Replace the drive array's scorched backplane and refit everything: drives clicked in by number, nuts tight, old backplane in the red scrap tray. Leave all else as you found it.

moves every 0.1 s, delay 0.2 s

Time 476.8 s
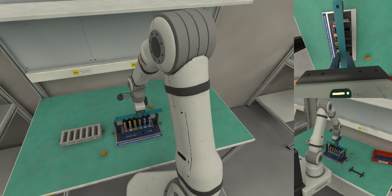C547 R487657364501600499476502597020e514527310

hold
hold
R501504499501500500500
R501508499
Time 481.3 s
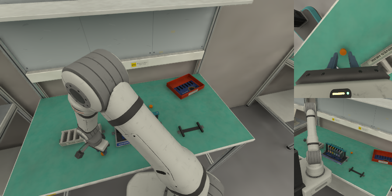C547 R439685323501600500408500540033e474543302

R500515501
R500509500
R500503500
hold
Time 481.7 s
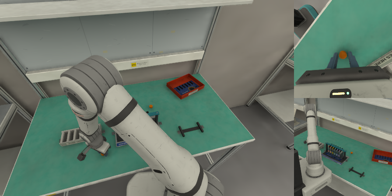C547 R439691323501600500408501540033e472546304

R501500499500500500467
hold
hold
hold
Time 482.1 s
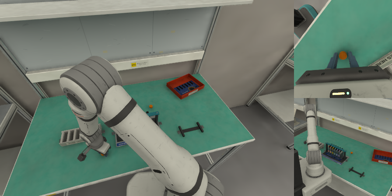C547 R439691323501600500408500540033e471547304

hold
hold
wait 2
R500488501500499500500
R501475503500498500500
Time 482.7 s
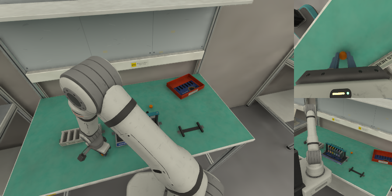C547 R439691323501600500408500540023e471547304

R505462509500492500500
R508456517500486500500
R512458527500479500500
R516463535500473500500
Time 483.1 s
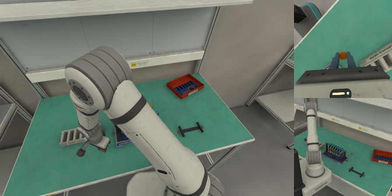C547 R440679326500600500405500532023e477540302

R517466539500470499500
R518467539500469499500
R517468538500469500500
R516470536500471500500
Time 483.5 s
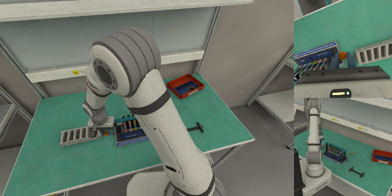C547 R447663341501600500400501492023e490532302

R513476529500477500500
R509483520500484500500
R505491510500491499500
hold
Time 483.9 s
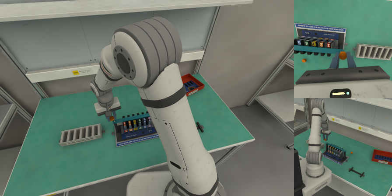C547 R454651355500600500410500456023e499529304

hold
hold
hold
hold
R499501499
